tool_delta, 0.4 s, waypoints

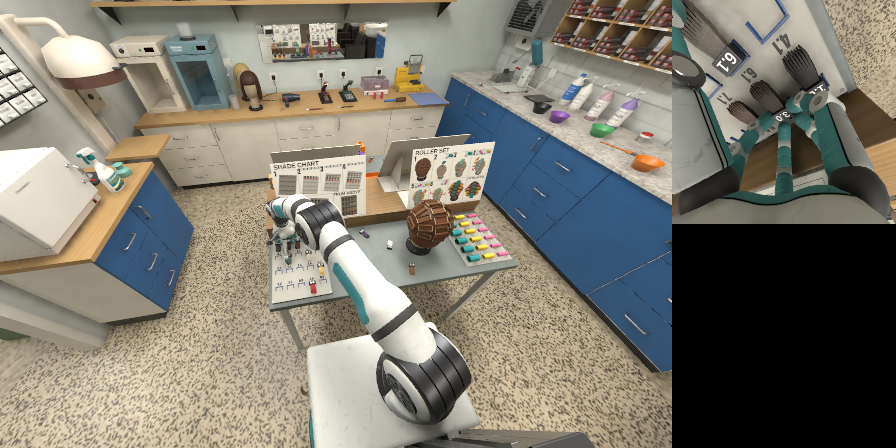R -235 872 670, -1 99 11, -13 -11 98, 92, tips 0 -119 127, 17 -5 145, 13 17 147, -13 18 147, -20 -5 148. Base. Head -11 48. Camera 906, 0 75 67, 100 0 0

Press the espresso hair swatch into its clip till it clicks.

R500499504499500502501t500500500i495500498m500500500r500500500l505500498 B500500500
